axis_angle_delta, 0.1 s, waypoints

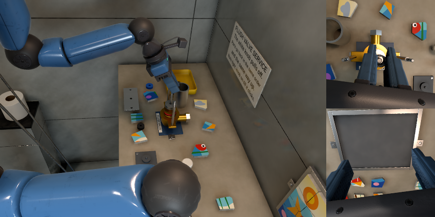R 327 -324 198, 0 0 -100, 0 100 0, 94. L 514 152 180, 47 -15 -87, -30 -95 0, 16. Base. Camera 253 -473 722, 25 68 -69, 96 -29 6

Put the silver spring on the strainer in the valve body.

right position: 0.1 0.0 0.0
left position: -0.2 0.1 -5.0; gripper: 0.8
base: 0.0 0.0 0.0
